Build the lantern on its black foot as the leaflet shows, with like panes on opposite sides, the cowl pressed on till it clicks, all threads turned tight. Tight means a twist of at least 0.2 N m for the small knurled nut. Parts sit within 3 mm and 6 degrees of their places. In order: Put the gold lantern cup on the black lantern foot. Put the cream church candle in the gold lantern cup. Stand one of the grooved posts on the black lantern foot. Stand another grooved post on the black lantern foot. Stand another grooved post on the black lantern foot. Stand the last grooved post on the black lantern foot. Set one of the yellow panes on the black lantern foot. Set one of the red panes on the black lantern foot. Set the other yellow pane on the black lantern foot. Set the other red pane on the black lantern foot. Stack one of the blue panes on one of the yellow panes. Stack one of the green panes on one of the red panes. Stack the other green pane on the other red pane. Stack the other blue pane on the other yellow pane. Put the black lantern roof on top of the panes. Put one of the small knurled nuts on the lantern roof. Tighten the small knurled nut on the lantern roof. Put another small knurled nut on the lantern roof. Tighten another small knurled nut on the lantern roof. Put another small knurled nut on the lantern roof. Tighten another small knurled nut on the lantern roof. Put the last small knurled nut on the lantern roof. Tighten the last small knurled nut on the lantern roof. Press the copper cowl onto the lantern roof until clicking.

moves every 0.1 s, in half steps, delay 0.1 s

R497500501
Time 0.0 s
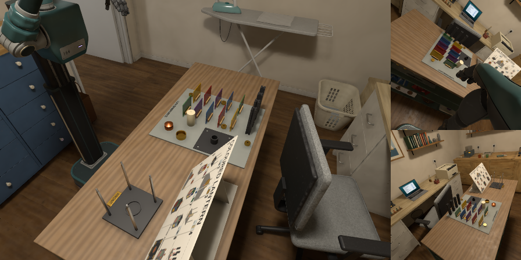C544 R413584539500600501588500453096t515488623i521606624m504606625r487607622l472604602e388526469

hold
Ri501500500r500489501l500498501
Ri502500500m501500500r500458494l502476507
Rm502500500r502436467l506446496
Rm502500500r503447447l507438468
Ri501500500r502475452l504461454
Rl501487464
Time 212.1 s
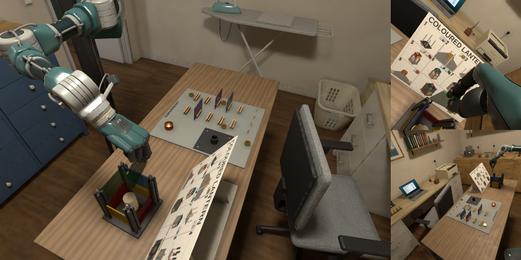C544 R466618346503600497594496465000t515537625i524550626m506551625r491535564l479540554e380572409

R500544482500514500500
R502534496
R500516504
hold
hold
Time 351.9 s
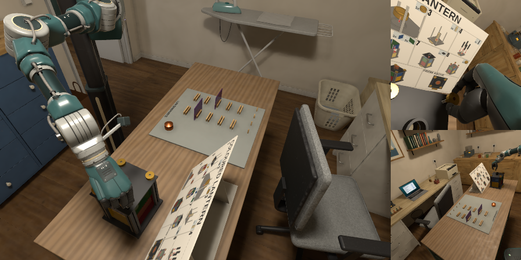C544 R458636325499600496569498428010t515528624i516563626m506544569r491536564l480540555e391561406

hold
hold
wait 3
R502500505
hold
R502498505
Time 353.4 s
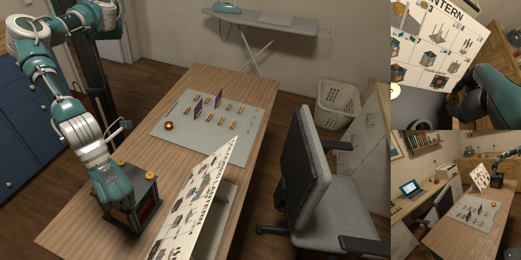C544 R458639326499600496568497427010t515528624i516563626m506544569r491536564l480540555e392562405

R500510504
R500508504
R500506504
hold
hold
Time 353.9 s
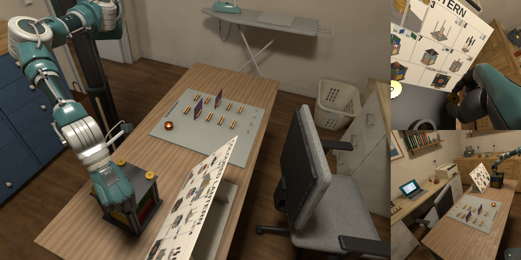C544 R458642326499600496568498427010t515528624i516563626m506544569r491536564l480540555e392563405

Rt502514496i502486496r500499501
Rt501505499i501495499
R500496504t500499500i500501500r500501500
Rt500499500i500501500r500501499
Rt500498500i500502500
R501498503t500498500i500502500
Rt500495500i499506500m500500501r500501500l500500501
R502500505t500496500i499505499m500500502r500502500l500499502
Rt500498500m500499504l500499504
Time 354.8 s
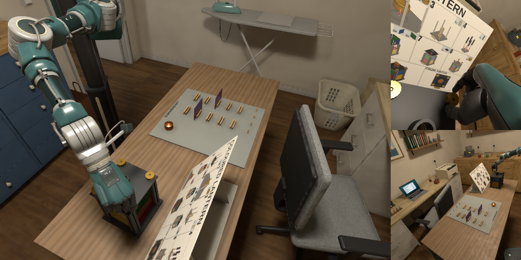C544 R458642326499600496568497427018t515524624i516568626m506544569r491537564l480540555e392563405

hold
Rt500501500m500500502r500498500l500500501
Rm500501500
hold
Rr500498501
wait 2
Rr500499502
Rr500499502
Rr500499502
hold
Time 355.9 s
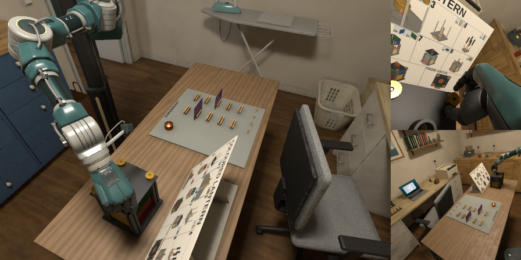C544 R458642326499600496568498427019t515523624i515571625m506544572r491533567l480539558e392563405

hold
R502498501502502501500
R504500497503502499500
R506502496503502499500
R507502499
R513502504502500501500
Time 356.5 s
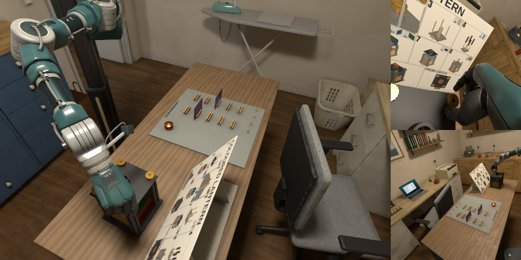C544 R459642325499600498567499426021t515522625i515571625m506544572r491533567l480539558e394564404

R523500509
R530500503
R530498497500498500500
R527498486
R517500479
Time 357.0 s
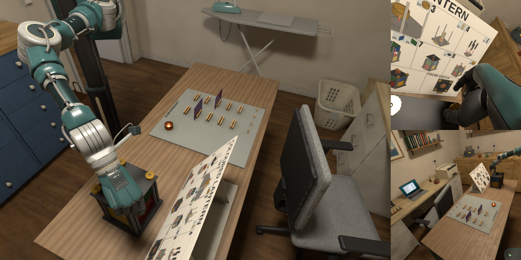C544 R464642324499600499568500427026t516517625i515571625m506544572r491533567l480539558e398566403

R503500475498498499500
R490498475
R476496482
R467498491499498502500
R462498502
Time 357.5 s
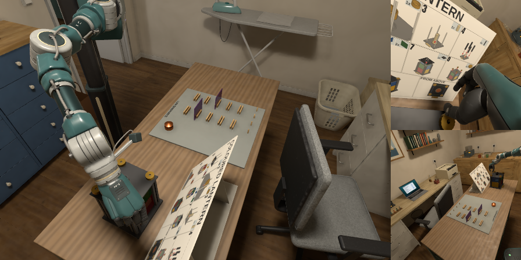C544 R465642318500600499569499427015t520527624i515571625m506544572r491533567l480539558e404570402

R462498510500498500500
R467500522
R477500533500498500500
R494500539
R510498536500498500500
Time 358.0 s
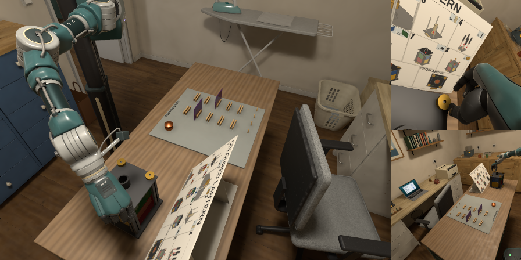C544 R457642321500600499569499428015t512527624i515571625m506544572r491533567l480539558e396568403

R522500528
R531500519500498500500
R533500509
R533500500500498500500
R526500488
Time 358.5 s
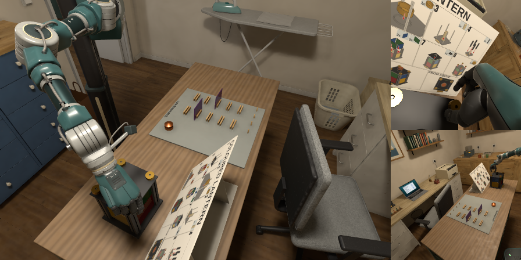C544 R463642325499600499571500429025t514517625i515571625m506544572r491533567l480539558e396566404

R518498477500498500500
R503498475
R492498476
R478498481
R469498490498498499500
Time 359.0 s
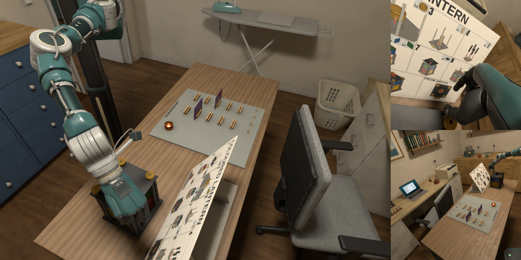C544 R466643319499600499572500430018t519525624i515571625m506544572r491533567l480539558e404570402

R464498501
R462498510499498502500
R465500521
R476500531500498500500
R491500538500498500500
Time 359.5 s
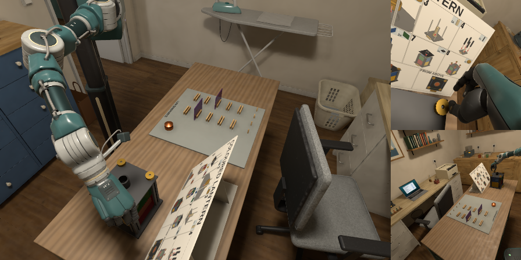C544 R458643319499600498572500431010t513533622i515571625m506544572r491533567l480539558e399570403

R507498537500498500500
R521498530500498500500
R529500523
R532500511500498500500
R534498499
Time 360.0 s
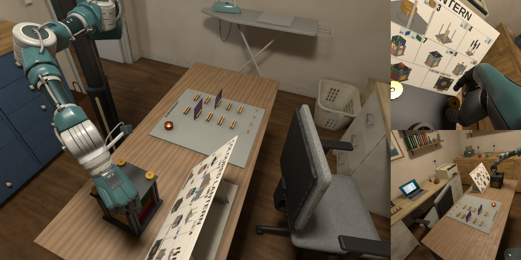C544 R462642326499600498574499432024t513518625i515571625m506544572r491533567l480539558e396567404

R528500487500498500500
R518500480
R505498476500498500500
R492498476
R478498481
